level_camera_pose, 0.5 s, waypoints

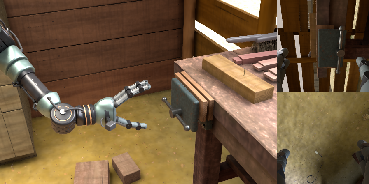R -194 413 -55, 0 100 0, 55 0 83, 126, tips 0 -75 146, 12 74 147, -12 74 147. L -7 526 800, 95 6 30, -7 100 2, 126, tips 0 75 145, 12 -74 147, -12 -74 147. Camera 1257, -2 51 86, 100 4 0
R451603236500600500555500583126t500500500i500500500m500500500 L498631450595506530493600502126t500500500i500500500m500500500

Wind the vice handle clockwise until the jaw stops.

L508626455594480527515597520126
